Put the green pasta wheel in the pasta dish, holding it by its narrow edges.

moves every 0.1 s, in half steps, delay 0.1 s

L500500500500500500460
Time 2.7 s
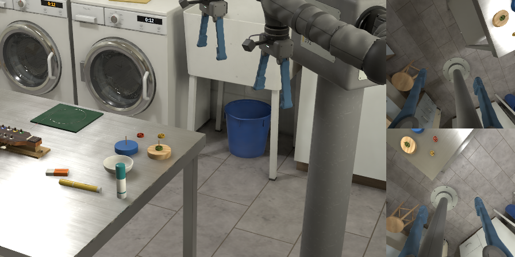C526 R514664730500600500458500591124e500615811 L553666645500600500457500590124e605616581

L486504504500500500460
L466508509500498500460
L434516517500496500500
L410522524500494500500
L391528530500494500460
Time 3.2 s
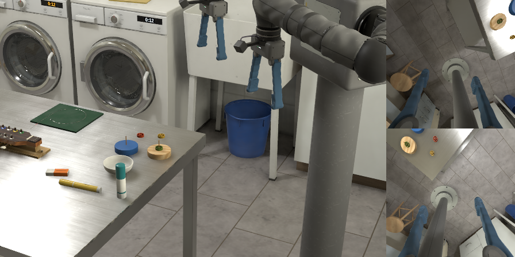C526 R514664730500600500458500591124e500614811 L546668647501600500456500590100e600616583

L383530532499494502460
L383534532499494502461
L383534532501494503500
L383536532501494503500
L383538532501494503500e421524562
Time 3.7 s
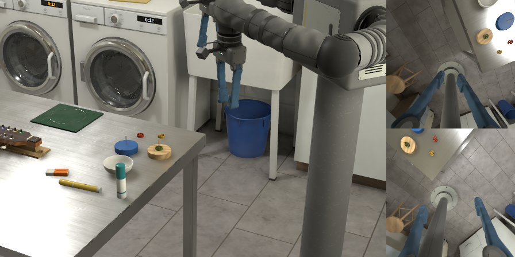C526 R514664730500600500458500591124e500614811 L522674653501600500452500588034e581618593

L384542530498492504500e423528567
L384546530
L386550530499494502500
L388554531501494503500
L394564529501492503500
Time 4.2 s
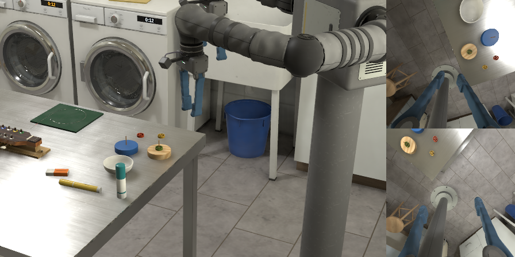C526 R514664730500600500458500591124e500614811 L497684660502600500448501585034e564623608

L399572527500492504500
L414574524
L434574517498496504500
L458566511500496504500
L474554506
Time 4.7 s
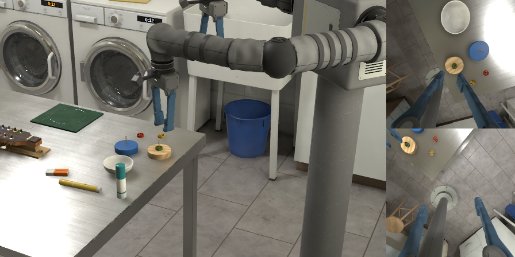C526 R514664730500600500458500591124e500614811 L478699665501600500444501583034e553630626

L489538503501498503500
hold
hold
hold
hold
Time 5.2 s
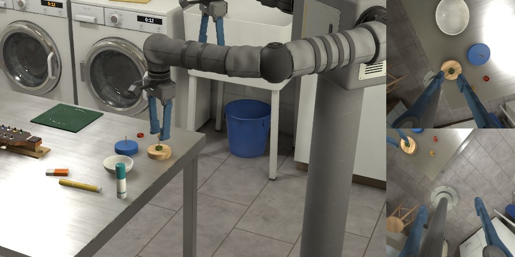C526 R514664730500600500458500591124e500614811 L476705665500600500443500582034e551635629

L498502499
L498506499
L496510500
L497512501
L496514503
L497514501
